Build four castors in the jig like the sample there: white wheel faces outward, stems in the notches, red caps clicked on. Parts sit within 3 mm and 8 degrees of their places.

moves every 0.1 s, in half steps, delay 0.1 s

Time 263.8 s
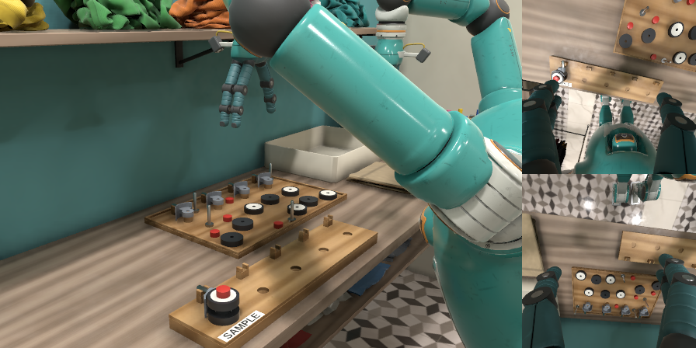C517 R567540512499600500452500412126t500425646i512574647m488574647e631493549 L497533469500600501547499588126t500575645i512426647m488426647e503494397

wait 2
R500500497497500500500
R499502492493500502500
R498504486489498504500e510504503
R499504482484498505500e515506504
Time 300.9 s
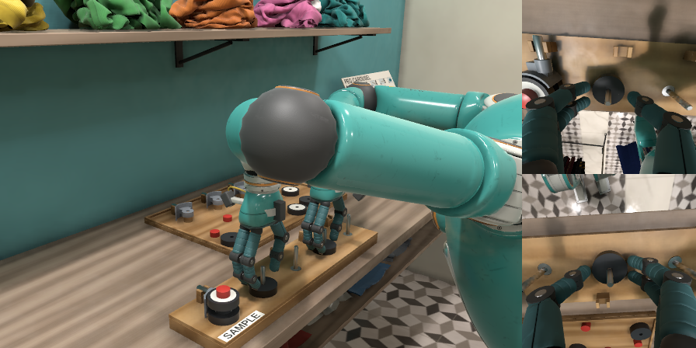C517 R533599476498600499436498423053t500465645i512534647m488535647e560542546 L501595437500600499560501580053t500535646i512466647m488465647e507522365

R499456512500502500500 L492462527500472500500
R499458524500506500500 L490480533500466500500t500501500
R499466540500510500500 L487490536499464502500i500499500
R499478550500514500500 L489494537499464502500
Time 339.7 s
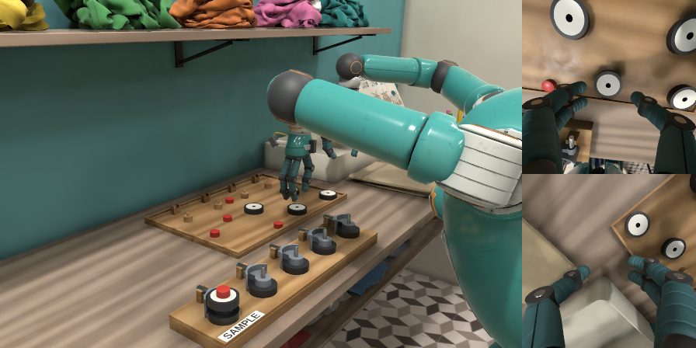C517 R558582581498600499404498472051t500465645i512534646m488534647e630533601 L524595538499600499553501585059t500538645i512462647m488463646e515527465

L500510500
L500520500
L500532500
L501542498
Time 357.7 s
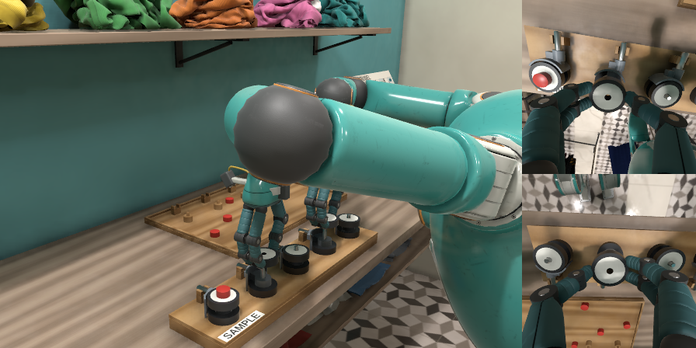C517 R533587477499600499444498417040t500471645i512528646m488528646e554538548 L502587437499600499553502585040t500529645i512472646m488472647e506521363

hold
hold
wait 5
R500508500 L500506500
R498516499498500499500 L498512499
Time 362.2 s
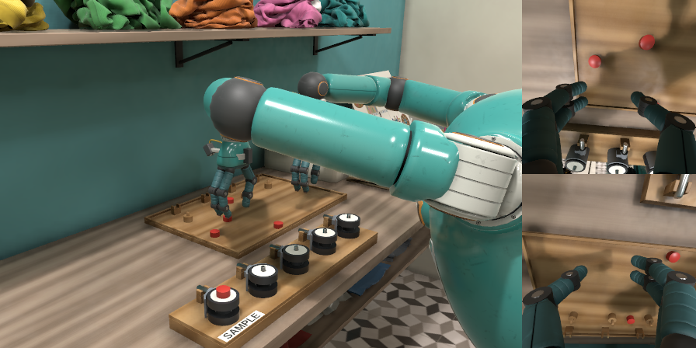C517 R530591544498600497450496414058t500462646i512537647m488537646e594542585 L486591504498600497559503580059t500539646i512463647m488463647e494527432

R498534564 L479512582502504501500
R500538533 L485510559
R499524512 L490504530
hold
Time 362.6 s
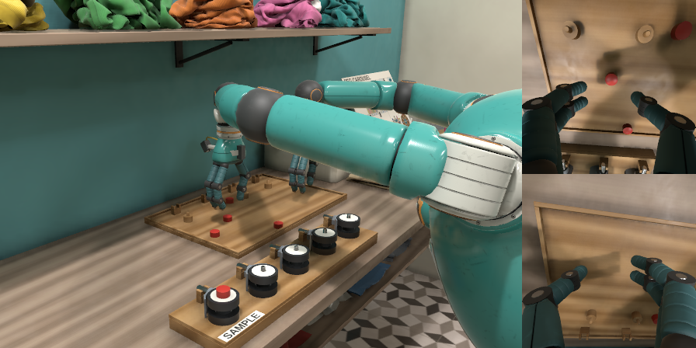C517 R530598559498600496451495413058t500462646i512537647m488537646e600545587 L482594522499600497561503579059t500539646i512463647m488463647e503533452

R500500497
hold
L500502500t500496500i500504500m500504500
L500504500t500488500i500512500m500512500
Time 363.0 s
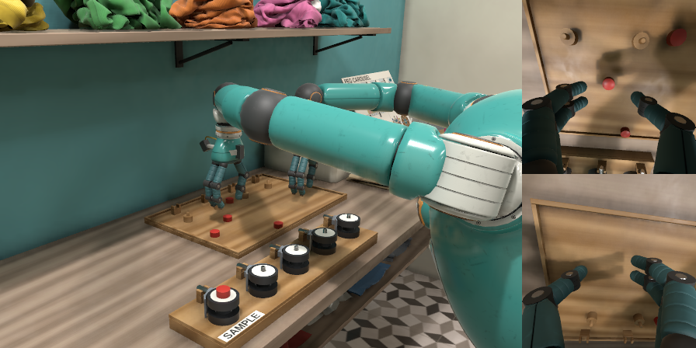C517 R530599560497600496451495413058t500462646i512537647m488537646e601546587 L481594523498600497561503579059t500539646i512463647m488463647e503534453

L500508500t500488500i500512500m500512500
L500514500t500495500i500504500m500504500
L500520500t500495499i500504499m500504499
L500526500t500496500i500504500m500504500
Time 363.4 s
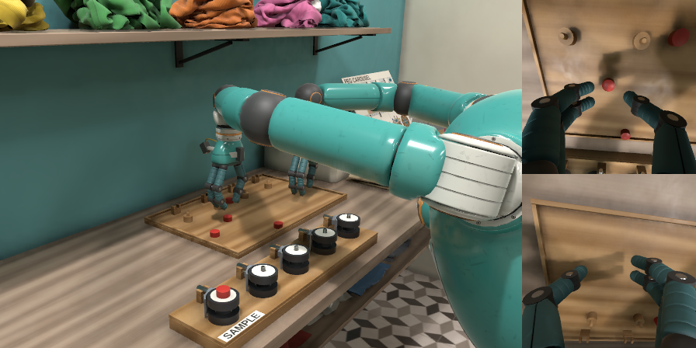C517 R530599560497600496451495413058t500462646i512537647m488537646e601546587 L481596523498600498561503579038t500528646i512473647m488473647e503535453

L500528500t500496499i500503499m500503499
L500528500t500492498i500507499m500507499
L500522500t500498500i500501500m500501500
L500516500t500495499i500504499m500504499
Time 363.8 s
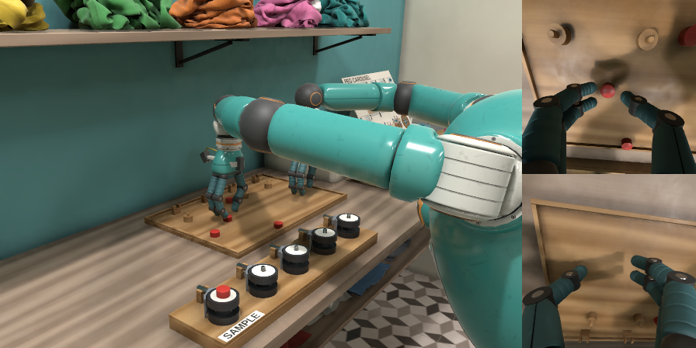C517 R530599560497600496451495413058t500462646i512537647m488537646e601546587 L481601523498600497561503579031t500524645i512476646m488476646e503538453

L500510500499500502500t500503501i500499501m500499501
hold
hold
hold
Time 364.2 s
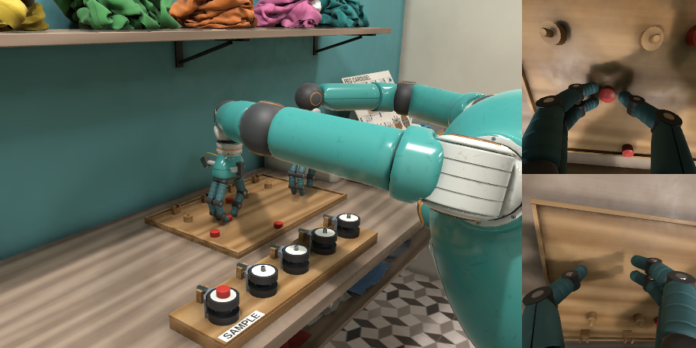C517 R530599560497600496451495413058t500462646i512537647m488537646e601546587 L481604523497600497561504579026t500521645i512478646m488479646e503539454

Rt500508500i500492500m500492500 Lt500496500i500505500m500505500
Rt500512500i500488500m500488500
Rt500512500i500488500m500488500 Lt500496500i500505500m500505500
Rt500502500i500498500m500498500 Lt500496500i500505500m500505500
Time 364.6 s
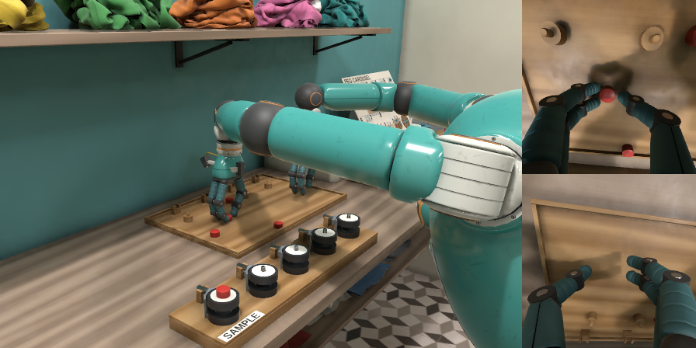C517 R530599560497600496451495413042t500470646i512529647m488529647e601546587 L481604523497600497561504579022t500520645i512481647m488481647e503539454

Rt500506498i500495499m500496499 Lt500496500i500505500m500505500
Rt500502500i500499500m500499500 Lt500496500i500505500m500505500
Rt500506499i500495499m500496499 Lt500501500i500503500m500503500
Rt500508498i500494499m500494499 Lt500497499i500503499m500503499
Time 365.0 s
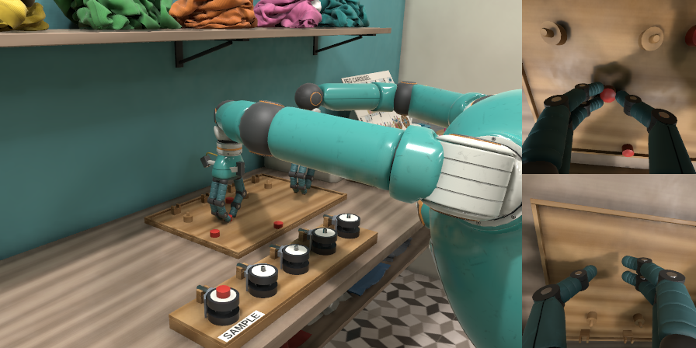C517 R530599560497600496451495413032t500475645i512525646m488525646e601546587 L481604523497600497561504579015t500517646i512485647m488486647e503539454

Rt500501500i500499500m500499500 Lt500492497i500506497m500505497
Rt500503500i500497500m500497500 Lt500488496i500507497m500507497
R500494500t500496502i500501501m500501501 L501490496t500489496
R500486500t500497501 L503470487i500508497m500507497
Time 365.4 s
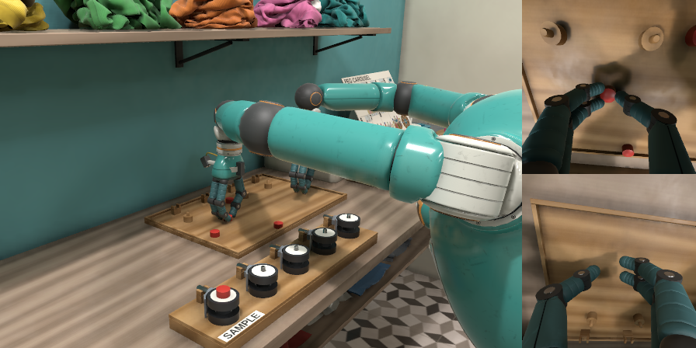C517 R530599560497600496451495413025t500479644i512522646m488522646e601546587 L481604523497600497561504579013t500516645i512486646m488487646e503539454

R488480499 L508456463t500490496
R468480496 L517456432e464450419
R451484492 L523462409m500507498
R441492492 L524466400
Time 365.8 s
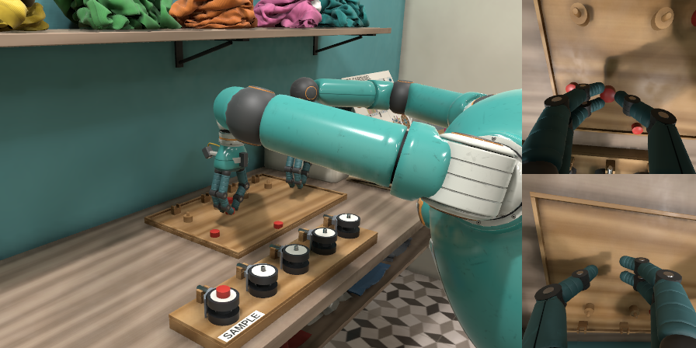C517 R525595559497600496451495413029t500476645i512522647m488522646e597545586 L484596513497600497561504579012t500516645i512486646m488487646e498532444

R436498494 L524470400
R436500494 L524470400
R436500494 L526474398
R435500493 L527478397
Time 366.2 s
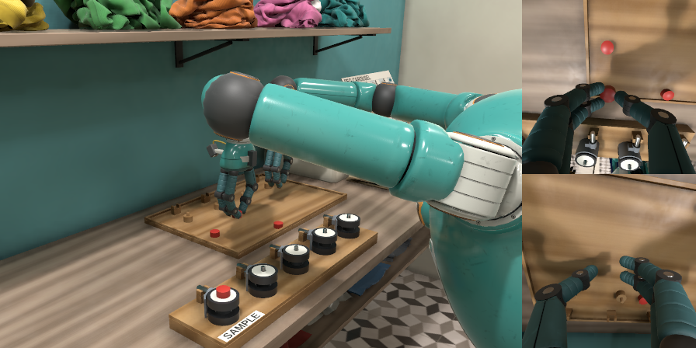C517 R511594558498600496451495413029t500476645i512522647m488522646e585546581 L489589491496600498561504579012t500516645i512486646m488487646e492524421

R435500493 L525484396
R436502494 L524488397
R436502494e446490453 L525494396e519488401
R436502494 L527498397
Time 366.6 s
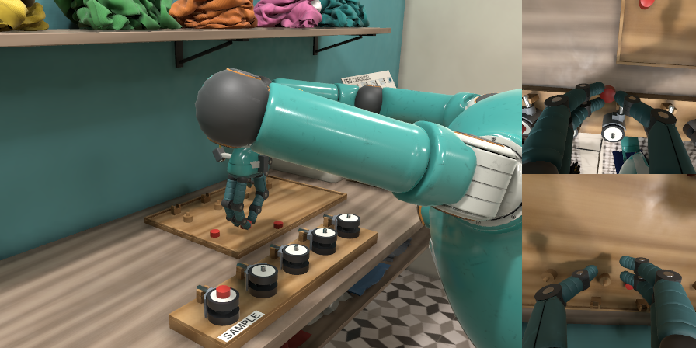C517 R497595556498600495451495413029t500476645i512522647m488522646e573546572 L494586468496600498561504579012t500516645i512486646m488487646e492521398

R438500492 L526498398
R441502495 L527500397
R452500496 L524500407
R467500497 L518500428
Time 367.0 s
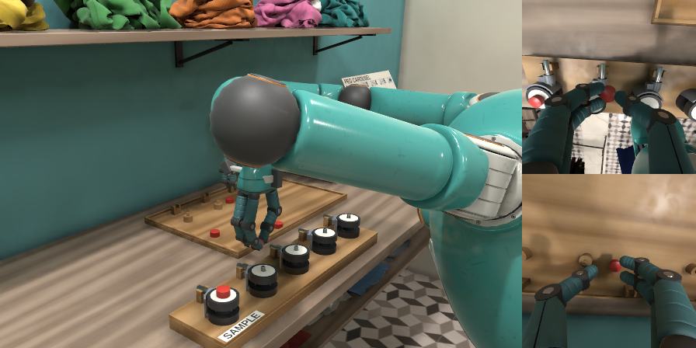C517 R484595555498600495451495413029t500476645i512522647m488522646e561544559 L500586445496600498561504579012t500516645i512486646m488487646e499520375

R482502501 L511500456
R492500501 L505500484
hold
hold
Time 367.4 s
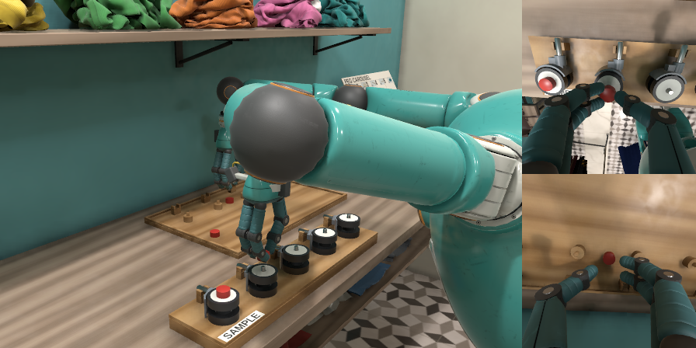C517 R481595555498600495451495413029t500476645i512522647m488522646e556544552 L502586437496600497561504579012t500516645i512486646m488487646e505521364

hold
R502510501
R502520501
R502534501 L500500500
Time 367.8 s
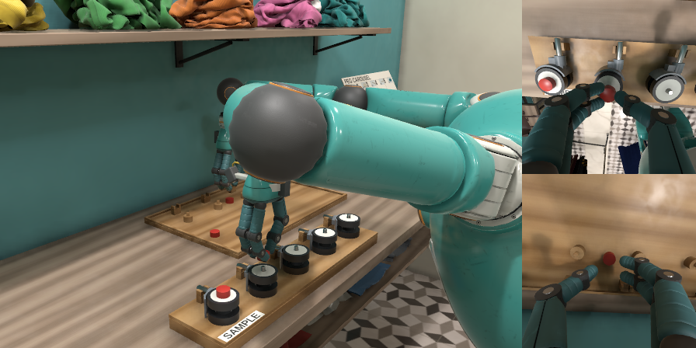C517 R481596555497600496451495413029t500476645i512522647m488522646e556544553 L502586437497600497561504579012t500516645i512486646m488487646e505521365

R500542500
R500538500498498499500
R500524500
R500510500500500500500
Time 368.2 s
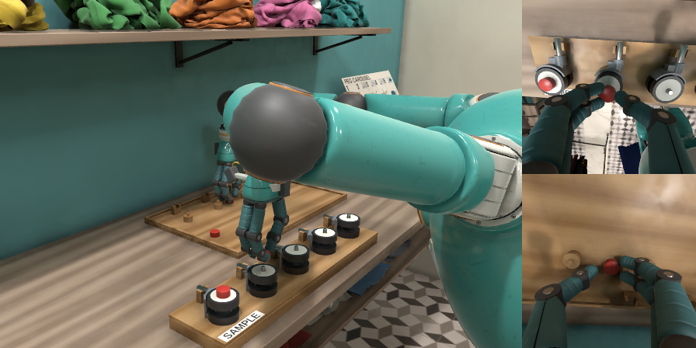C517 R481604555498600495451495413029t500476645i512522647m488522646e556548553 L502586437497600497561504579012t500516645i512486646m488487646e505521365

R500504500
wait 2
Rt500505500i500495500m500495500
hold
Ri500495500m500495500
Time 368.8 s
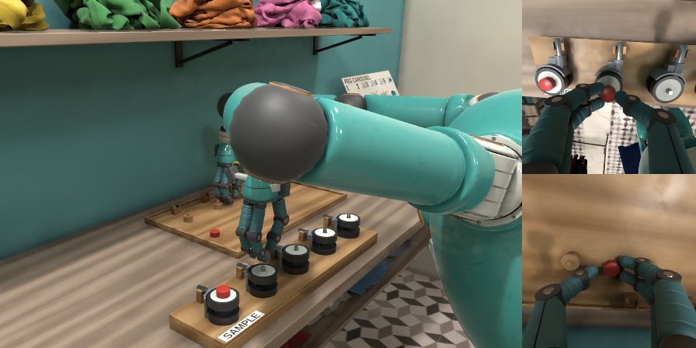C517 R481605555498600495451495413027t500477645i512521647m488522647e556549553 L502586437497600497561504579012t500516645i512486646m488487646e505521365

Rt500505500i500495500m500495500
Ri500495500m500495500
Rt500504500i500495500m500495500
Rt500501500i500499500m500499500
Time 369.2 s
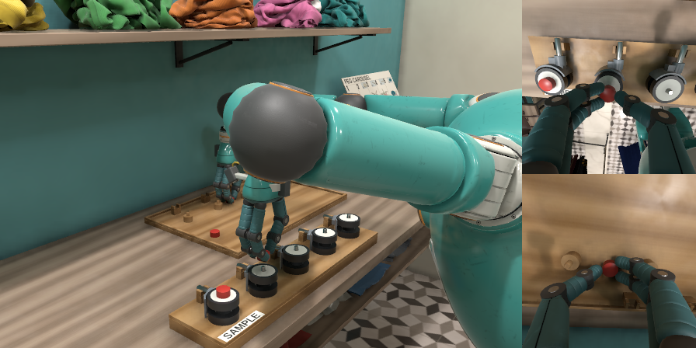C517 R481605555498600495451495413017t500482645i512516647m488516647e556549553 L502586437497600497561504579012t500516645i512486646m488487646e505521365

Rt500505498i500497498m500497498
Rt500509496i500494497m500494497
Rt500511496i500492497m500492497
R501490498t500510496
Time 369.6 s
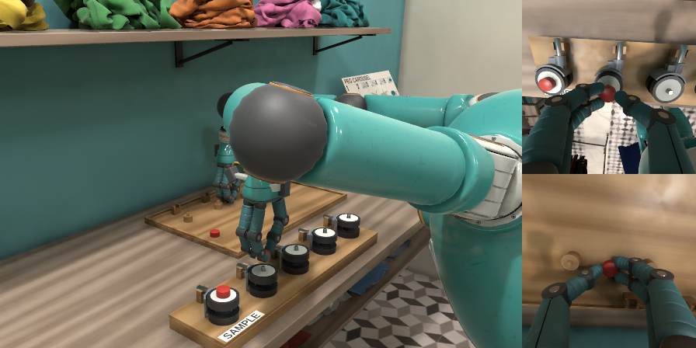C517 R481605555498600495451495413014t500484645i512514646m488514646e556549553 L502586437497600497561504579012t500516645i512486646m488487646e505521365

R502468497i500492497
R512452481 L498500499
R531450453500504500500
R548456431500506500500e533482549
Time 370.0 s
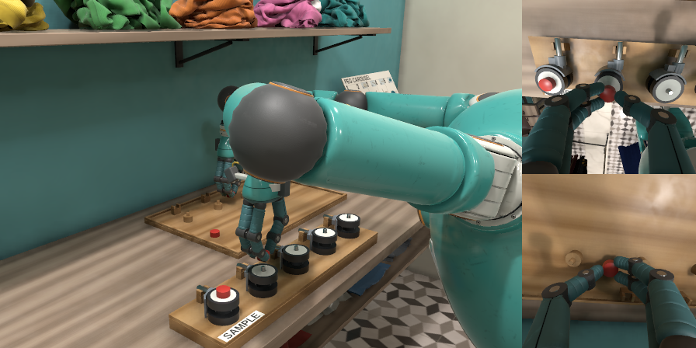C517 R482599553498600495451495413013t500484645i512514646m488514646e557547554 L502586437497600497561504579012t500516645i512486646m488487646e505521365

R557470423500506500500e531486542
R558478418498506499500e524492528
R558478416498506499500 L500502500
R556482417498506499500
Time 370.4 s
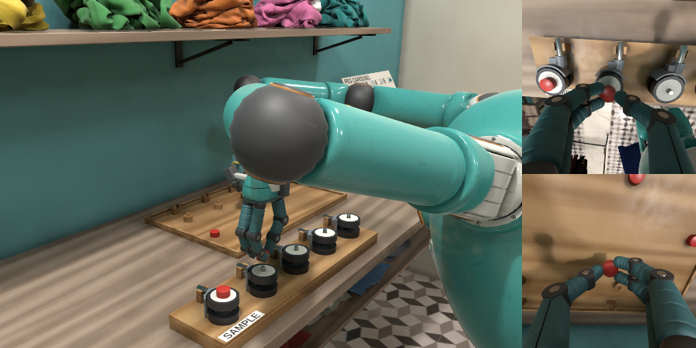C517 R492592539497600496448495415013t500484645i512514646m488514646e564544563 L501586437497600497561504579012t500516645i512486646m488487646e505521365

R558484416498504499500
R559486417498504499500
R559488417498506499500 L500502500
R556494417498506499500e490494490
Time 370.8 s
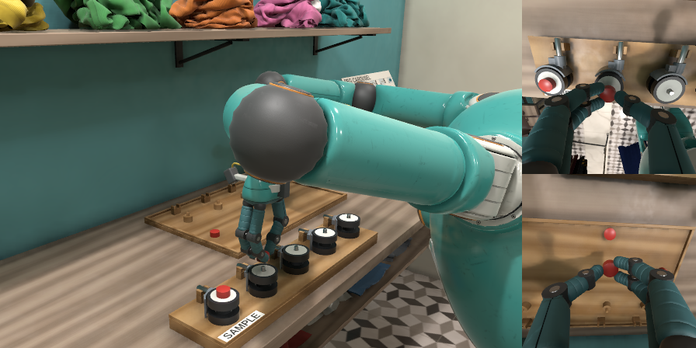C517 R505588519497600496444495417013t500484645i512514646m488514646e565543565 L502586437497600497561504579012t500516645i512486646m488487646e505521365

R558496416500506500500e485492483 L500502500
R558496416501506498500e482496478
R558498416498506499500e476498469 L500500500
R558500416498504499500e474496465
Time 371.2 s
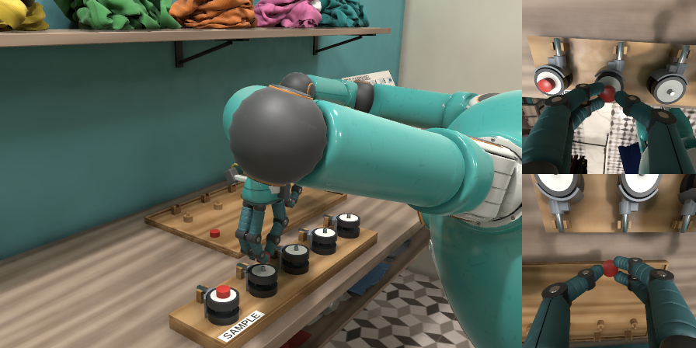C517 R518587500497600497440495420013t500484645i512514646m488514646e562542561 L502586437497600497561504579012t500516645i512486646m488487646e505521365

R559500417498504499500
R552500426500506500500
R538500444
R524500466
